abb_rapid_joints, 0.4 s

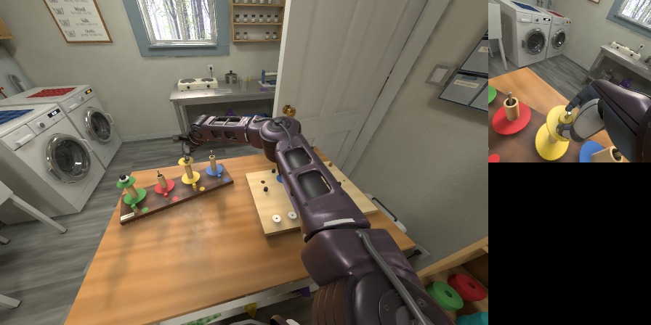R joints 97 30 -110 62 93 -38 47, 692 -122 146, 3 35 -94, 100 -7 0, 14, tips 12 20 104, 13 56 105, 6 37 55, -8 35 50, -18 34 45. Torso joints 638. Base. Head -32 39. Camera 124 -48 550, 65 -41 -64, -53 -85 0
MoveAbsJ [97.0,29.6,-109.7,61.9,92.8,-37.9,46.8], vmax, fine, tool0;
g_MoveTo 14.3;
Set_thumb [12.5,19.7,104.1];
Set_index [12.8,56.4,105.5];
Set_middle [5.7,36.7,54.8];
Set_ring [-8.1,35.0,49.5];
Set_little [-17.7,33.8,44.9];
Set_torso [638.5];
Set_base [0.0,0.0,0.0];
Set_head [-32.2,39.3];

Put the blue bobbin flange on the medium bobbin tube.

MoveAbsJ [98.2,31.3,-109.5,63.9,92.8,-38.8,46.8], vmax, fine, tool0;
g_MoveTo 19.3;
Set_thumb [12.4,17.4,104.3];
Set_index [12.9,61.5,105.5];
Set_middle [4.7,37.0,61.4];
Set_ring [-8.1,33.0,52.5];
Set_little [-17.7,33.8,47.9];
Set_base [-0.2,-0.2,0.0];
Set_head [-32.1,39.3];
